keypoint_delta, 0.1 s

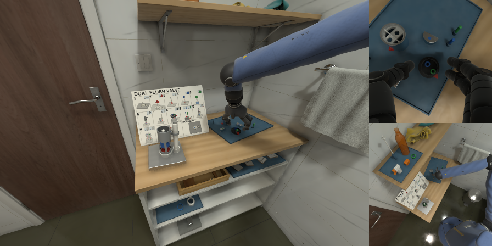R 317 394 641, 36 87 34, 81 -11 -58, 68, tips 0 -46 176, 15 45 178, -15 45 178. Base. Head 16 31. Camera 460, 0 51 86, 100 0 0

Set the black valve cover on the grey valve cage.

R503517503497500502504499497t500500500i500500500m500500500 B500500500
